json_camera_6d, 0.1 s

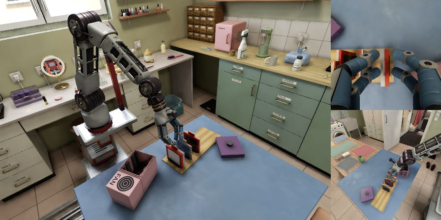R 41 130 807, 41 89 19, -71 44 -55, 20, tips 18 -18 147, 18 18 147, -18 18 147, -18 -18 147. Base. Camera 725, -9 -83 -56
{"arm": {"position": [0.041, 0.130, 0.807], "rotation": [0.575, -0.090, -0.813, -0.709, 0.442, -0.550], "gripper": 0.020, "thumb": [0.018, -0.018, 0.147], "index": [0.018, 0.018, 0.147], "middle": [-0.018, 0.018, 0.147], "ring": [-0.018, -0.018, 0.147]}, "base": [0.000, 0.000, 0.000]}

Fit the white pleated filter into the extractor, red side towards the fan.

{"arm": {"position": [0.046, 0.134, 0.808], "rotation": [0.572, -0.089, -0.816, -0.708, 0.449, -0.545], "gripper": 0.020, "thumb": [0.018, -0.018, 0.147], "index": [0.018, 0.018, 0.147], "middle": [-0.018, 0.018, 0.147], "ring": [-0.018, -0.018, 0.147]}, "base": [0.000, 0.000, 0.000]}
